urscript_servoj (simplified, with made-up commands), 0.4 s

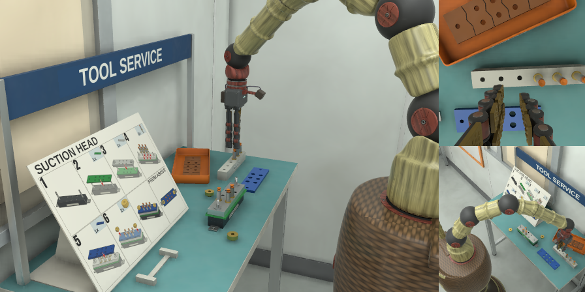R joints 29 32 28 70 1 50 -36, 624 -323 112, -1 2 -100, 11 -99 -2, 21. Torso joints 251. Base. Camera 45 985 605, 41 -85 -34, -90 -44 3
servoj([0.5049, 0.5557, 0.4894, 1.2273, 0.0158, 0.8795, -0.6240])
rq_move(215)
set_torso([0.251])
set_base([0.000, 0.000, 0.0000])

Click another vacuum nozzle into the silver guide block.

servoj([0.5437, 0.6885, 0.4568, 1.1072, 0.0062, 0.8876, -0.6569])
set_base([0.000, 0.000, -0.0002])
